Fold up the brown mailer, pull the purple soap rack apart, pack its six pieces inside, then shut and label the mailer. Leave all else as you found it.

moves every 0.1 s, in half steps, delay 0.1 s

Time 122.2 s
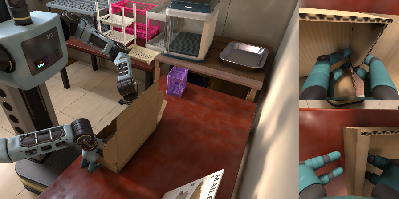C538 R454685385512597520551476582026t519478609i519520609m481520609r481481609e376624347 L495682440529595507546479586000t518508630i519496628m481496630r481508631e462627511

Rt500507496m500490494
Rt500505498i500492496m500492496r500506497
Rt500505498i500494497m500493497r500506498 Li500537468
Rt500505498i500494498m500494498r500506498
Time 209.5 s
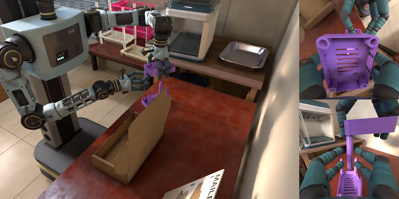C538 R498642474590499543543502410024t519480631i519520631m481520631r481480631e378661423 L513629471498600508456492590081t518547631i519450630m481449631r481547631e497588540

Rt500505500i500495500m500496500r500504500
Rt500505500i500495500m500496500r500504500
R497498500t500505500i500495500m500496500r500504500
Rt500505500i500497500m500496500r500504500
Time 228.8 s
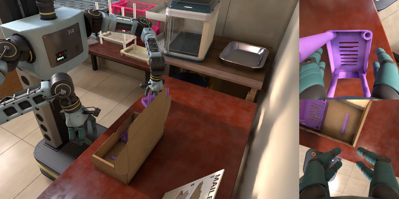C538 R447649384521598496483500401034t519475631i519525631m481525631r481475631e365611361 L511681481499600500455499589112t519566631i519434631m481434631r481566631e492608553

Lt500494500i500506500m500507500r500494500
Lt500488500i500512500m500513500r500488500
Lt500489500i500512500m500512500r500488500
Lt500490500i500511500m500512500r500489500
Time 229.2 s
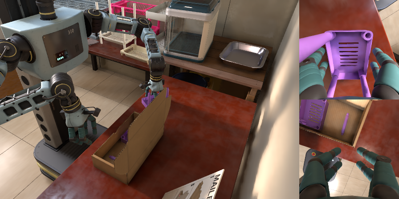C538 R447649384521598496483500401034t519475631i519525631m481525631r481475631e365611361 L511681481499600500455500589096t519555632i519444631m481444631r481556631e492608553

Lt500493500i500507500m500506500r500493500
Lt500492500i500513501m500514501r500487501
Lt500478500i500534499m500535498r500466499
Lt500465496i500554489m500554488r500447489
Lt500463495i500556487m500556486r500444487
L499500501
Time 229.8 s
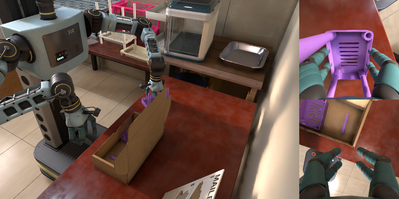C538 R447649384521598496483500401034t519475631i519525631m481525631r481475631e365611361 L511681481499600500455500589083t519549631i519450632m481450631r481550632e492608553

hold
Lm500556485
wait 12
R518502538507494490500t500498500i500502500m500502500r500498500 L483498525500502500500
R538504578513490479500 L469496545500506500500
R552504609518488470500 L469504545
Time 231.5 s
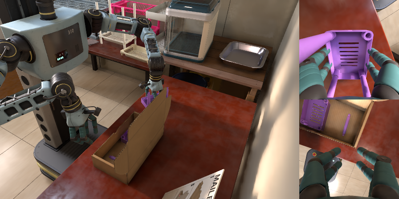C538 R450650389525597500486503401037t519474631i519526631m481526631r481474631e366613362 L509681484500600500456500590083t519549631i519450632m481450631r481549632e491608557

R555504620518486468500 L482510527
R556506619520486466500 L493512510
R558508620520486466500
R559506619521488465500
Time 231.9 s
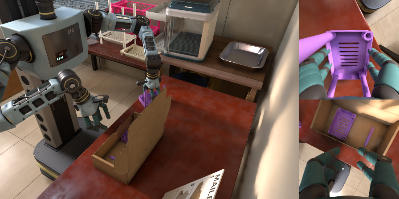C538 R458650406540591510494514401038t519473631i519527631m481527631r481473631e371619364 L507682487500600500457500590083t519549631i519450632m481450631r481549632e489607559

R559506622520488463500
R559506622520488463500e541554535
R556508619517486463500
R548508610516486462500
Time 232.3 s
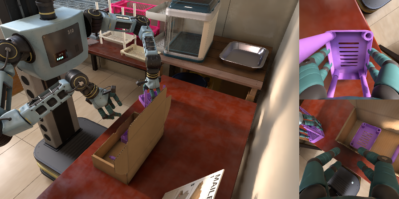C538 R469652426556580523504525403038t519473631i519527631m481527631r481473631e379628369 L507682487500600500457500590083t519549631i519450632m481450631r481549632e489607559

R538512598511486460500
R527516584507486456500
R518520572503486455500
R513522564502486453500
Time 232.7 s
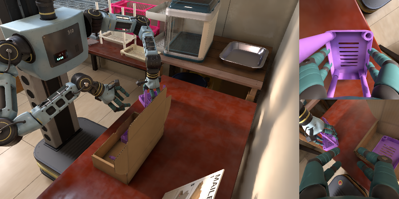C538 R476653442570564532518528406038t519473631i519527631m481527631r481473631e382637376 L507682487500600500457500590083t519549631i519450632m481450631r481549632e489607559

R511522562502486453500
R511524562500488452500
R510524564499490453500
R510524564499490453500
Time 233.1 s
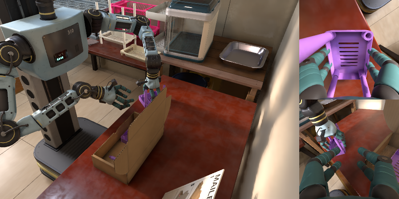C538 R478657453581544538532522408038t519473631i519527631m481527631r481473631e377644382 L507682487500600500457500590083t519549631i519450632m481450631r481549632e489607559

R510526561497492452500t500501500i500498500m500499500r500501500e467546566
R513534555497494452500t500505499i500492498m500492498r500507498
R514548548497494452500t500501500i500498500m500499500r500501500
R518568535497496452500t500501500
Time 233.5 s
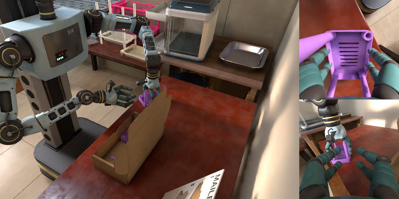C538 R481661462588521541540511409031t519476631i519523631m481523631r481476630e372652393 L507682487500600500457500590083t519549631i519450632m481450631r481549632e489607559

R518582524497498455500t500499501m500502501r500498501
R510568513499498467500i500502500m500501500
R501542507
hold
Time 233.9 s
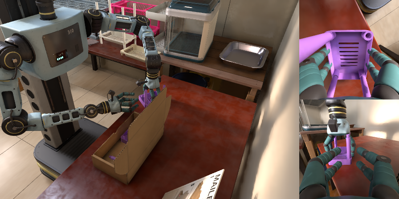C538 R484671466590501543543500410034t519475631i519525631m481525631r481475631e365659412 L507682488500600500457500590083t519549631i519450632m481450631r481549632e489607559

hold
hold
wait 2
R535506518494500497500
R568510534492500494500
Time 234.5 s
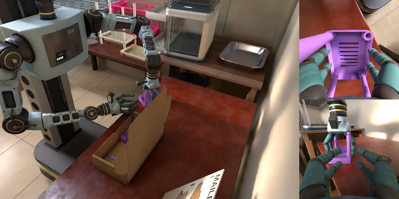C538 R484672467590500543543499410035t519475632i519525631m481525631r481474631e364660415 L507682488500600500457500590083t519549631i519450632m481450631r481549632e489607559

R582510543
R569504536
R542500523
hold
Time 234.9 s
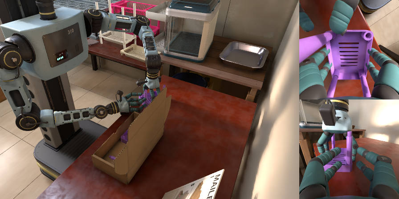C538 R496674473590498543543495410035t519475632i519525631m481525631r481474631e377661422 L507682488500600500457500590083t519549631i519450632m481450631r481549632e489607559

hold
Rt500506499i500495500m500495500r500505500
hold
Rt500506500i500495500r500505500
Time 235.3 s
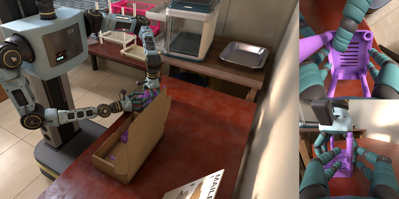C538 R498674474590499543543495410029t519478631i519523631m481523631r481477631e378661423 L507682488500600500457500590083t519549631i519450632m481450631r481549632e489607559

Rt500504500i500495500m500495500r500505500
Rt500504500i500495500m500495500r500505500
Rt500505500i500495500m500495500r500505500
Rt500505500i500495500m500495500r500505500
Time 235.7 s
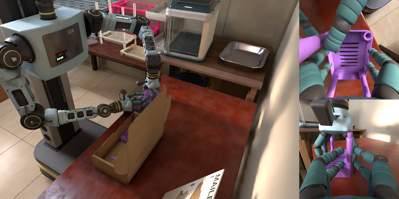C538 R498674474590499543543495410018t519484631i519517631m481517631r481482631e378661422 L507682488500600500457500590083t519549631i519450632m481450631r481549632e489607559

Rt500505500i500495500m500495500r500505500
Rt500505500i500495500m500495500r500505500
Rt500499500i500500499m500501500r500505500
Rt500503498i500495498m500495498r500504498
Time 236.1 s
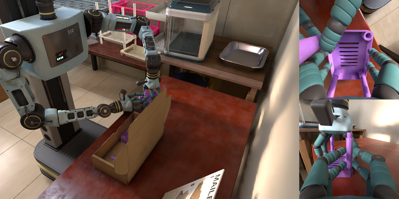C538 R498674474590499543543495410011t519488632i519515632m481514632r481487632e378661422 L507682488500600500457500590083t519549631i519450632m481450631r481549632e489607559

Rt500507497i500489496m500489496r500509496
Rt500510495i500484493m500484493r500514493
Rt500510496
hold
